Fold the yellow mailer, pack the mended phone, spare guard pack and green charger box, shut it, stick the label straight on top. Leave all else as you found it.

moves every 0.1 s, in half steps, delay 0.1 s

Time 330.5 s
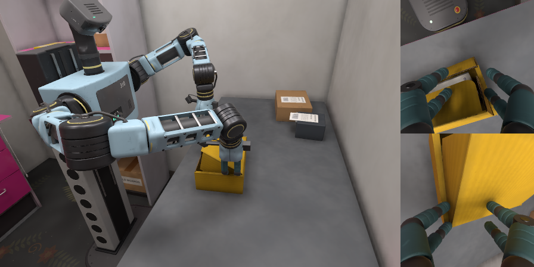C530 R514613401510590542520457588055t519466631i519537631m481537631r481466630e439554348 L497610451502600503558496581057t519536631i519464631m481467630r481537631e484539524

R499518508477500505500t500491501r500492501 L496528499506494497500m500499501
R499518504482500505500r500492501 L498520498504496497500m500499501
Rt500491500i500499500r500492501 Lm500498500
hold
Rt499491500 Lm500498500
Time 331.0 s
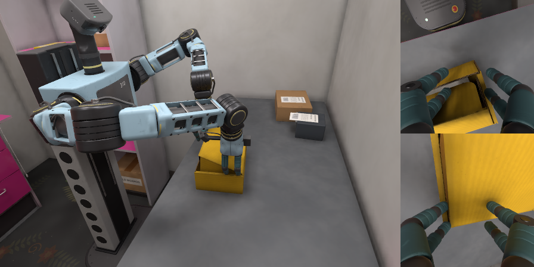C530 R515613402507595529521470593057t519464631i519537631m481537631r481464631e443550353 L496614451504600506555493583057t519536631i519464631m481465631r481537631e485540521

Rr500492500
Lm500498500
R498516498498498500500t500492501
R498516500492500501500r500492500 L498500500m500498500
R498518500484500504500 L496498503
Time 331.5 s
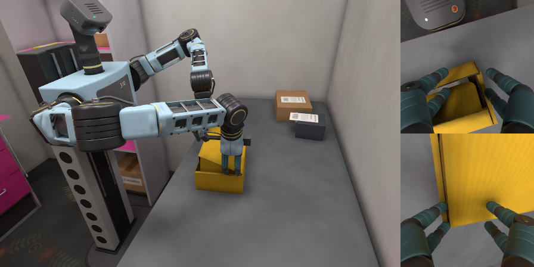C530 R515613402507596528521472594058t518462631i519537631m481537631r481462631e443549354 L496615451505600506555492583057t519536631i519464631m481464631r481537631e485540521

R496520503477502505500r500493501 L492490511m500498500
R499518504471500506500t500499500i500497501m500498500r500499500 L485482520
R499516506467500507500t500515498i500481498m500483497r500519498 L478472533e485482536
R499512508467500507500t500526495i500467493m500470492r500534493 L476464544
R499510506469500506500t500520496i500472494m500477494r500528495 L478458548m500502500
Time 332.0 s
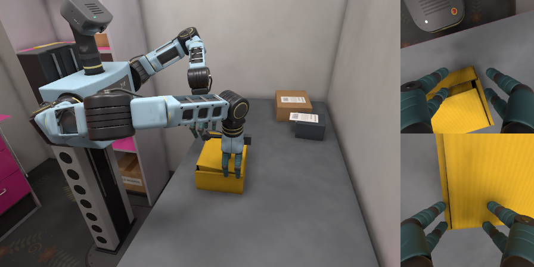C530 R515616402502600509523491597044t518468630i519529630m481523629r481468630e447546361 L493611456505600506555492583057t519536631i519464631m481461631r481537631e482538526

R497510507473500506500t500515497i500479495m500484496r500522495 L482456545
R497508505480500503500t500504500i500493499m500497500r500510498 L486462540
R496502501t500483504i500527506m500526506r500479504 L490470530
R498486498498500498500t500480504i500535506 L492482517
R498468498504498497500t500481502i500539505m500524504
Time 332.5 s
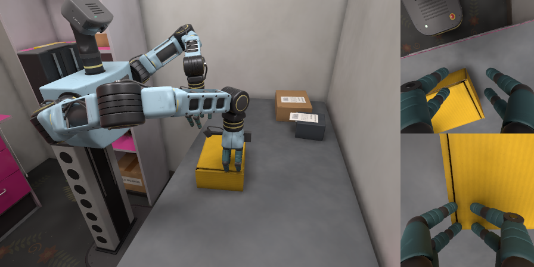C530 R515616403499600497523503597040t518468631i519524629m481525630r481472631e450545367 L490604464505600506555493583057t519536631i519464631m481463631r481537631e478536535

R498448498t500494500i500532500m500515501 L498496502
R498432498504500499500t500500499i500507500m500505500
R496446501t500502500i500493500m500501500r500499500
R496468501502500500500i500488500
Ri500490500
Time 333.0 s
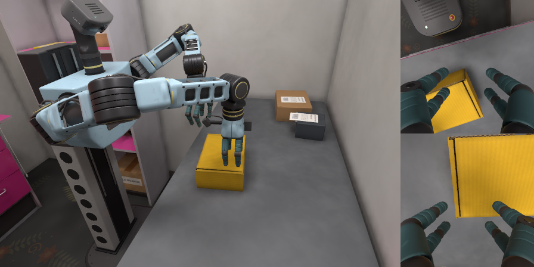C530 R515606403500600500523500597064t518463631i519542631m481538631r481463631e448541366 L490603464504600506555493583057t519536631i519464631m481463631r481537631e478536535

hold
hold
hold
R496500499500464500500t500512500i500489500m500488500r500512500 L538506513504516485500t500488500i500512500m500512500r500488500
R495500495500430500500i500488500 L580512525508532471500e497502507
